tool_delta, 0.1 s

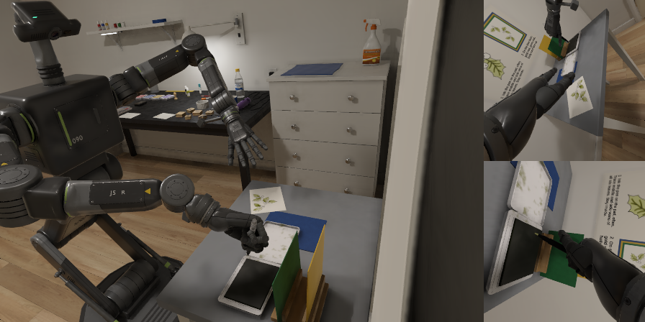R -21 464 439, 31 66 -68, 90 2 43, 0, tips 64 96 80, 23 46 56, 5 44 53, -13 42 47, -29 45 56. L -36 457 898, 29 95 -10, -19 16 97, 49, tips 69 -87 87, 34 -146 93, 6 -157 98, -23 -148 94, -49 -124 82. Base. Camera 562, -5 45 89, 99 12 0

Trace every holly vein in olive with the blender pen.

R499500501499499500500t500500500i500502500m500502499r500502499l500500499 L492512514493505502501t500500500i500500500r500500500l500501500 B500500500
